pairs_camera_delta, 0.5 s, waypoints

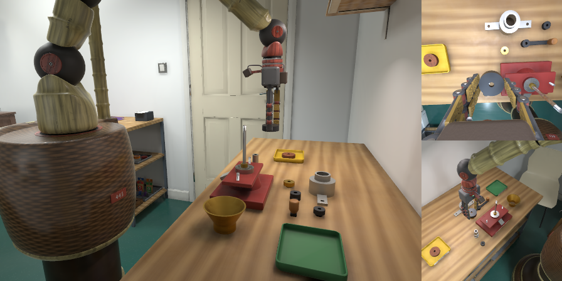R 200 -58 867, 4 97 24, -35 24 -91, 54. Base. Camera 346, -3 -97 -23

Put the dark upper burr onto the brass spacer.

position x=-84 y=-35 z=-101 rotation rx=-0.2 ry=-0.1 rz=+0.5 grip=-9 | base forward=+0 left=+0 turn_left=+0.0
